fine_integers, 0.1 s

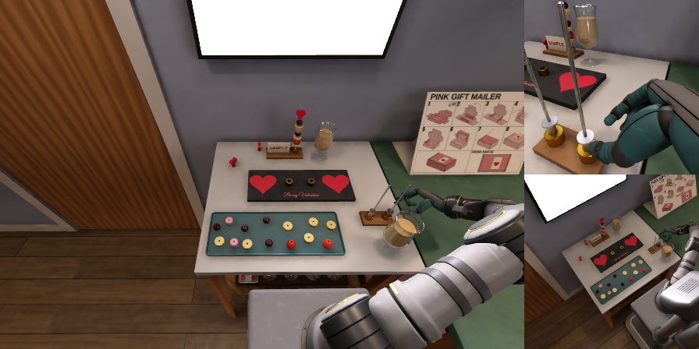R 412 -281 69, -4 71 -70, 100 7 1, 13, tips 13 21 104, 13 58 105, 5 36 63. Base. Head -1 50. Camera 17 156 696, 65 -1 -76, -1 -100 0
41161,-28066,6894,-16901,-18103,-7101,1329,1284,2115,10419,1319,5761,10492,533,3647,6276,0,0,0,-124,8653

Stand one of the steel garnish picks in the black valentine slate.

41145,-28086,6576,-16919,-18113,-7093,1373,1293,2050,10421,1313,5781,10493,531,3647,6286,-6,-12,-6,-127,8653
